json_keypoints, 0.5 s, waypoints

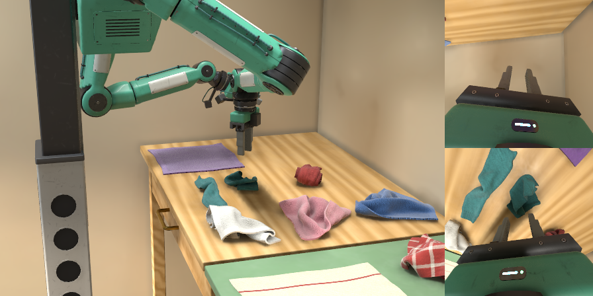R 415 32 262, -1 -2 -100, 67 75 -2, 42. L 541 305 348, 88 -4 -46, 17 96 23, 30. Base. Camera -136 -1748 846, 25 92 -30, 97 -26 0
{"right": {"points": [415.8, 34.8, 381.9, 394.3, 8.8, 262.6, 435.7, 55.0, 261.2]}, "left": {"points": [435.3, 310.6, 404.2, 545.6, 329.5, 354.2, 537.2, 281.1, 342.7]}, "base": [0.0, 0.0, 0.000]}

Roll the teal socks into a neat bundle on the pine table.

{"right": {"points": [449.2, 79.9, 353.7, 440.7, 47.4, 234.4, 455.7, 107.7, 233.1]}, "left": {"points": [435.3, 310.9, 404.2, 545.6, 329.8, 354.1, 537.1, 281.4, 342.7]}, "base": [0.0, -0.1, 0.000]}
